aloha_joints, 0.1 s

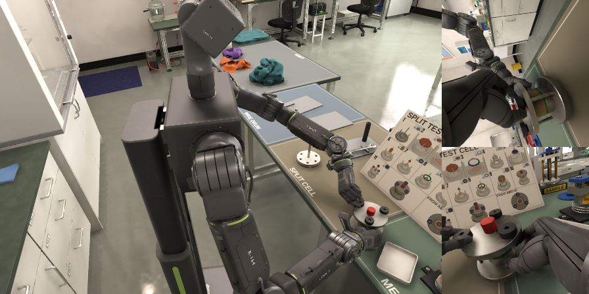R joints 7 28 -34 94 20 -22 74, 521 -92 41, 26 76 -59, 95 -31 2, 12, tips 13 24 105, 12 60 106, 6 37 62, -9 34 56, -18 33 49. L joints 50 30 -76 78 -60 38 36, 527 -19 88, 59 -57 -57, 70 72 0, 9, tips 13 -26 104, 12 -56 105, 6 -37 53, -8 -35 48, -18 -34 43. Torso joints 851. Base. Camera 76 -643 852, 1 80 -60, 99 -7 -8
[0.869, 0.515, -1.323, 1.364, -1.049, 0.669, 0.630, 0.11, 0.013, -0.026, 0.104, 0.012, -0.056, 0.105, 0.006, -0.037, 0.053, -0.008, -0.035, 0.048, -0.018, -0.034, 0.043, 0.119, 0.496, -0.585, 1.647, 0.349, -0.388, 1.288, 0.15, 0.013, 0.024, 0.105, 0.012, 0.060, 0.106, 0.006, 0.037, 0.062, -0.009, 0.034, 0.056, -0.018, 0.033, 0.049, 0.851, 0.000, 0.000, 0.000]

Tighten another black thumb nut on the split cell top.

[0.870, 0.514, -1.324, 1.365, -1.050, 0.668, 0.631, 0.00, 0.018, -0.064, 0.081, 0.022, -0.015, 0.079, 0.006, -0.038, 0.052, -0.008, -0.035, 0.047, -0.018, -0.035, 0.043, 0.109, 0.529, -0.580, 1.680, 0.370, -0.396, 1.293, 0.16, 0.013, 0.022, 0.105, 0.012, 0.059, 0.106, 0.006, 0.037, 0.062, -0.009, 0.034, 0.055, -0.018, 0.033, 0.050, 0.851, 0.000, 0.000, 0.000]
